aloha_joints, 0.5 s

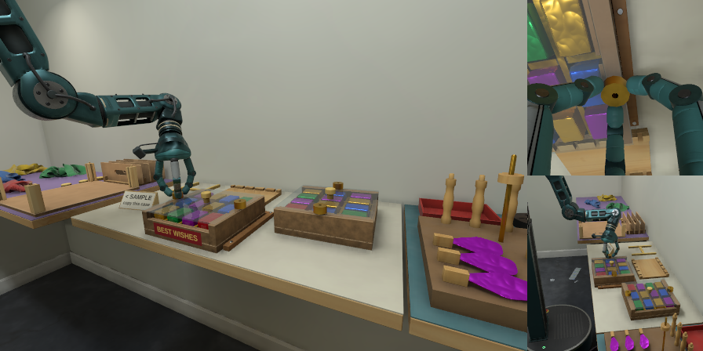R joints 14 11 83 -37 -111 -70, 383 -140 84, 0 0 -100, 68 73 0, 27, tips 0 -22 152, 19 11 152, -19 11 152. Torso joints 825. Base. Camera -111 -645 261, 88 42 -21, 42 -91 -4
[0.246, 0.188, 1.455, -0.651, -1.945, -1.218, 0.19, 0.000, -0.022, 0.152, 0.019, 0.011, 0.152, -0.019, 0.011, 0.152, 0.825, 0.000, 0.000, 0.000]

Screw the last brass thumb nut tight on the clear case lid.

[0.229, 0.029, 1.660, -0.670, -1.492, -1.858, 0.21, 0.000, -0.023, 0.152, 0.021, 0.012, 0.152, -0.021, 0.012, 0.152, 0.825, 0.000, 0.000, 0.000]
